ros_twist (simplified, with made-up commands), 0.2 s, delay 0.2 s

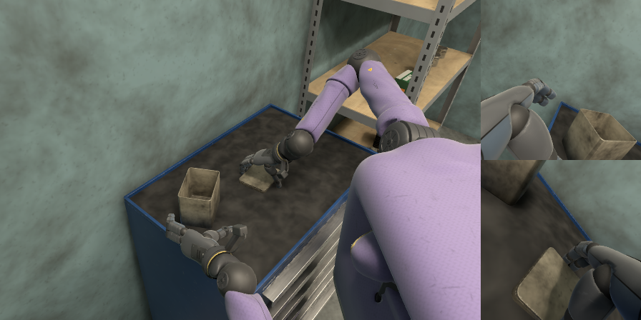R 339 -459 8, -3 -10 -99, 82 -57 3, 83, tips 18 -21 98, 26 100 102, 7 100 102. L 511 -193 120, -16 -90 -41, -98 19 -3, 83, tips 17 28 93, 26 -109 95, 7 -109 95. Camera 486 367 783, -8 -76 -65, -100 7 3

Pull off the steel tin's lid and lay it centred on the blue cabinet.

right_twist: {linear: {x: 0.032, y: 0.008, z: 0.153}, angular: {x: -0.02, y: -0.03, z: 0.00}}
right_gripper: {position: 0.083}
right_thumb: {thumb_x: -0.007, thumb_y: -0.013, thumb_z: -0.008}
right_index: {index_x: 0.000, index_y: 0.019, index_z: -0.013}
right_middle: {middle_x: 0.000, middle_y: 0.021, middle_z: -0.016}
left_twist: {linear: {x: 0.000, y: 0.000, z: 0.000}, angular: {x: 0.00, y: 0.00, z: 0.00}}
left_gripper: {position: 0.083}
left_thumb: {thumb_x: 0.000, thumb_y: 0.000, thumb_z: 0.000}
left_index: {index_x: 0.000, index_y: 0.000, index_z: 0.000}
left_middle: {middle_x: 0.000, middle_y: 0.000, middle_z: 0.000}
